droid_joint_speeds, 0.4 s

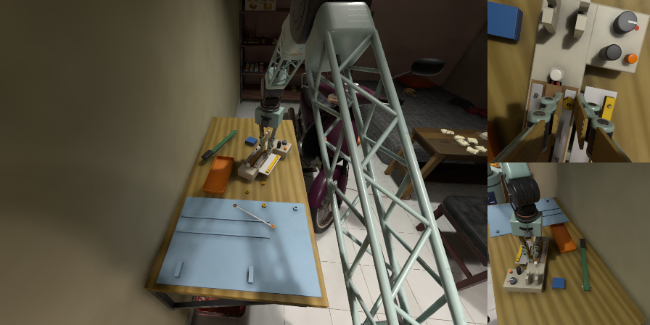R joints -11 51 83 0 46 32, 913 166 94, 0 0 -100, -37 -93 0, 20. Torso joints 145. Camera 63 217 760, 73 6 -68, 9 -100 0

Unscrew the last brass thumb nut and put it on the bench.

[0.00, -0.01, 0.01, 0.00, -0.02, -1.54, 0.94, 0.000]
